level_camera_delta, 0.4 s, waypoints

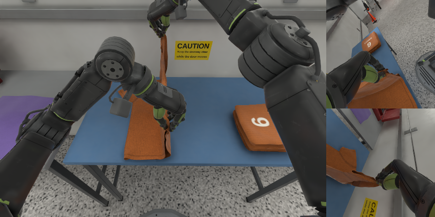R -9 214 595, 9 88 46, -98 -1 21, 0, tips 15 42 124, 22 49 125, 5 51 127, -13 47 122, -28 49 109. L 17 333 242, 0 100 0, -100 0 -4, 0, tips 14 -37 124, 21 -52 126, 6 -52 126, -13 -47 122, -28 -49 109. Base. Head 0 47. Camera 1270, 0 73 68, 100 0 0

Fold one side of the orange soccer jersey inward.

R529525496497499500500t505538478i496478488m500485492r500500500l500501500 L521520500500500500500t506461479i498524488m499512493r500500500l500500500 B500500500 E499500
